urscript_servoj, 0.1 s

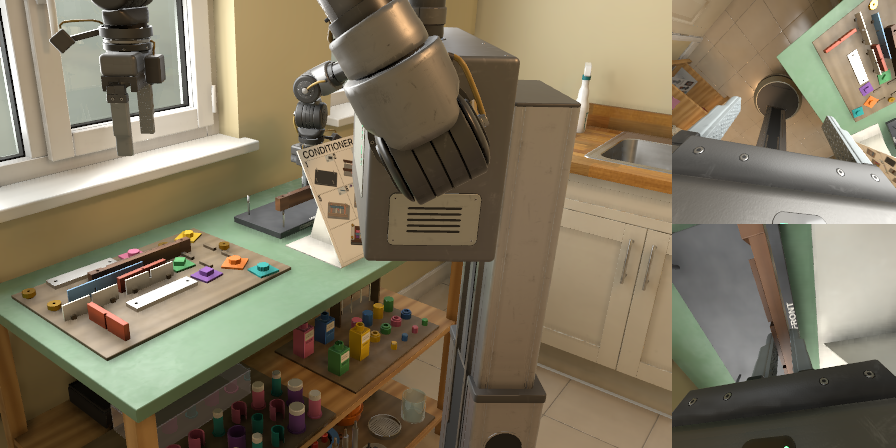R joints 87 100 -116 82 -62 4 24, 214 -739 100, 0 0 -100, -76 65 0, 17. L joints 150 -3 -135 104 -29 49 -161, 456 34 451, 0 0 -100, 0 -100 0, 110. Torso joints 869. Base. Camera 195 936 693, -3 -92 -38, -100 2 2
servoj([1.5207, 1.7458, -2.0191, 1.4397, -1.0808, 0.0709, 0.4115]) # right
rq_move(215) # right
servoj([2.6235, -0.0515, -2.3491, 1.8119, -0.5090, 0.8514, -2.8016]) # left
rq_move(0) # left
set_torso([0.869])
set_base([0.000, 0.000, 0.0000])

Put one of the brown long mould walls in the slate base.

servoj([1.5136, 1.7435, -2.0441, 1.4359, -1.0412, 0.0807, 0.4132]) # right
rq_move(255) # right
set_base([0.000, 0.000, 0.0005])
